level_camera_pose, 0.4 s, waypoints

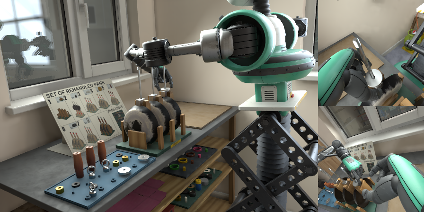R 186 107 1472, -50 47 -72, -82 0 57, 21, tips 14 22 125, 15 72 126, 6 43 74, -10 40 66, -22 39 59. L 14 252 1356, 27 92 -30, -79 3 -61, 40, tips 15 -9 124, 15 -84 125, 6 -43 74, -10 -40 66, -22 -39 59. Base. Camera 490, -1 25 97, 100 6 0
R547527618450547428418500557021t500500500i500500500m500500500r500500500l500500500 L503563589527592470421503439040t500500500i500500500m500500500r500500500l500500500 B500500500

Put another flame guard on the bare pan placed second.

Rl500501500 L502533585527592470420503439041t500501500l501500499
